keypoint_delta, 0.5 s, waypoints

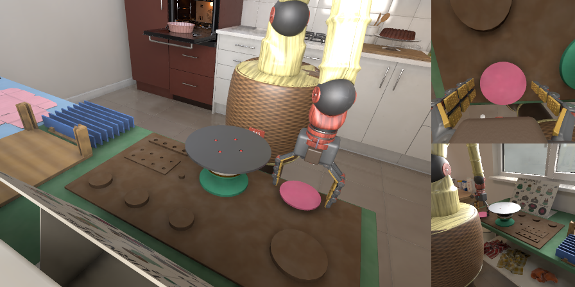R 266 451 500, 0 100 0, -88 0 47, 129. Camera 483, 4 53 85, 100 -7 0

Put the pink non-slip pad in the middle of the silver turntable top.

R500500500478500511522500489
